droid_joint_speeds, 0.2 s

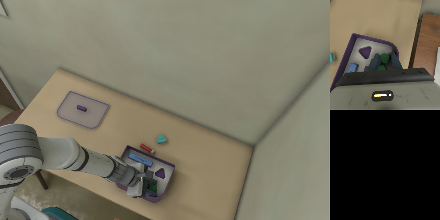R joints 36 24 130 63 -19 142, 434 -356 69, 26 -55 -79, -90 -43 0, 35. Torso joints 505. Base. Camera 138 -457 1140, 49 18 -85, 47 -88 9

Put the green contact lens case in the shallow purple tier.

[-0.01, -0.13, 0.00, 0.36, 0.05, -0.38, 0.69, 0.000, 0.000, 0.000, 0.00]
